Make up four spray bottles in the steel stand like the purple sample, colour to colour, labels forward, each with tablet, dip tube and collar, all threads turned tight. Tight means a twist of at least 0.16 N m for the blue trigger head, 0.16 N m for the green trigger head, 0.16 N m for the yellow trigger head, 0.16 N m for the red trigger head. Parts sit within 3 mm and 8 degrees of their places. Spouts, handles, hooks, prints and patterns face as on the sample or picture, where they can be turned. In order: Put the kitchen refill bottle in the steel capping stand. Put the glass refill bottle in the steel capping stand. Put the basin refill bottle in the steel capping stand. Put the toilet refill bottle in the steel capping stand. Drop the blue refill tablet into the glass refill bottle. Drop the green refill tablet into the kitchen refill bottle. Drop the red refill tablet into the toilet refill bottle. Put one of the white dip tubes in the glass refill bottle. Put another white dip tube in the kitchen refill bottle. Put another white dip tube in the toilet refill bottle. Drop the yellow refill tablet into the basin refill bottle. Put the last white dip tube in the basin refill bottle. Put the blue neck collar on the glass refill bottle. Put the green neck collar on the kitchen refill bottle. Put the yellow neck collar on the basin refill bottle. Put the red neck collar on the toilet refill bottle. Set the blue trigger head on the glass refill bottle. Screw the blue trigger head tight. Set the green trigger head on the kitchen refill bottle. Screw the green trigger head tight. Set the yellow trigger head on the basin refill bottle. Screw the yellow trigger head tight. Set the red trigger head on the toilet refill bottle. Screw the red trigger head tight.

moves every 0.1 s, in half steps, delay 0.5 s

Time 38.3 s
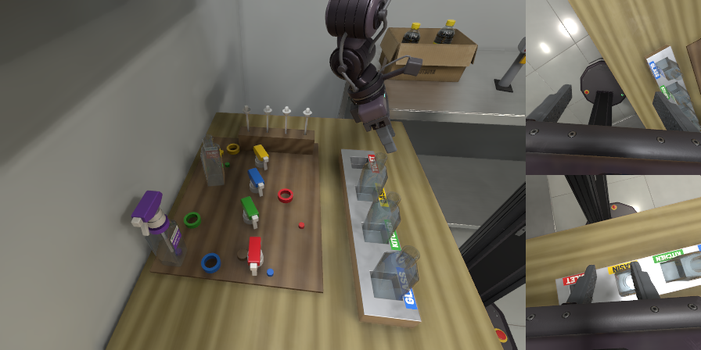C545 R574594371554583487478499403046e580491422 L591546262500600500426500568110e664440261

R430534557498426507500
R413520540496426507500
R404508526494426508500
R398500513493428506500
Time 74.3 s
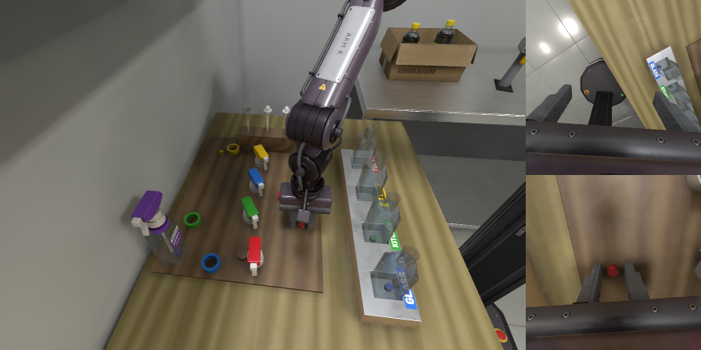C545 R521637342500600500401500513030e554517388 L591546262500600500426500568110e664440261

hold
hold
hold
R504482499500500502509
R505464503
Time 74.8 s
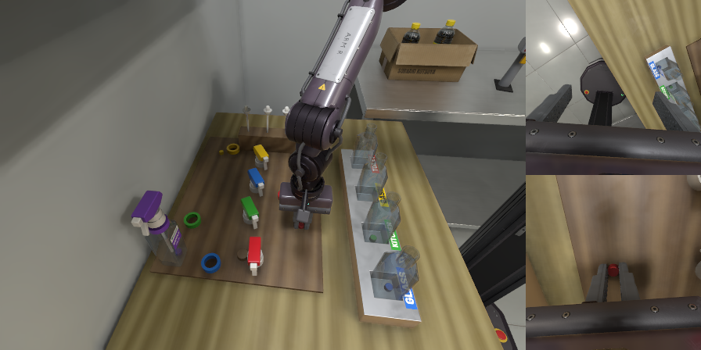C545 R521637343500600500401500513014e554517388 L591546262500600500426500568110e664440261

R512442515500500500500
R524426531
R534422545
R543426555
R549432562
R553436563
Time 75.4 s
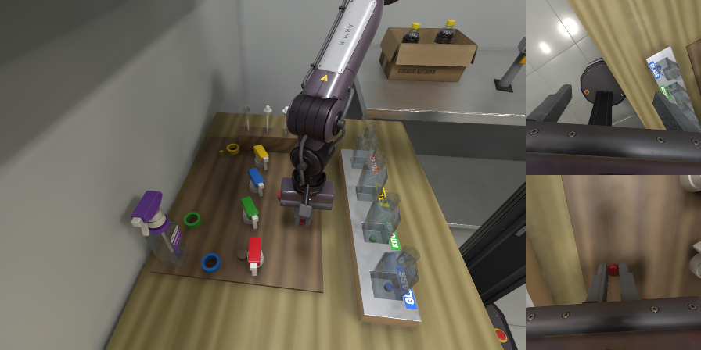C545 R522630344500600500401500513014e555513393 L590546262501600500426500568110e664440261

R555440562
R559444563
R563448562e571460552
R566452564
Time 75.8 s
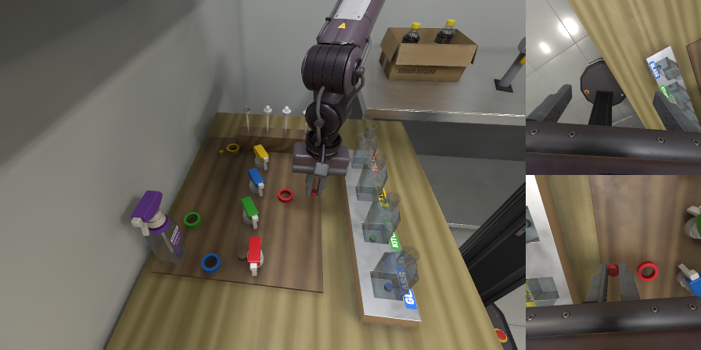C545 R531614356499600500401499513015e563501408 L591546262500600500426500568110e664440261

R568456563
R572462564
R575470561e591458526
R574480558e589464517
